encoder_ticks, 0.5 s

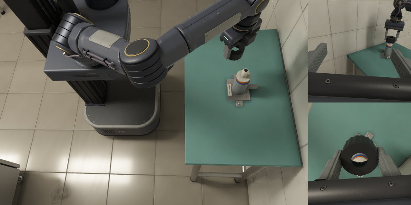R joints 28 57 65 73 113 -91 -92, 566 -212 1003, 0 1 -100, 81 59 0, 57. L joints 48 -23 -8 143 75 79 43, 315 237 1180, 81 -58 -7, -58 -81 -3, 110. Torso joints 542. Base. Camera 399 -706 1721, -11 39 -91, 99 3 -11
2370,2694,2788,2877,3337,1012,1006,57,2593,1788,1957,3674,2901,2947,2532,110,542,0,0,2048

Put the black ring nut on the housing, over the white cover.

2375,2724,2783,2738,3304,982,725,53,2593,1788,1956,3675,2901,2947,2532,110,542,0,0,2048
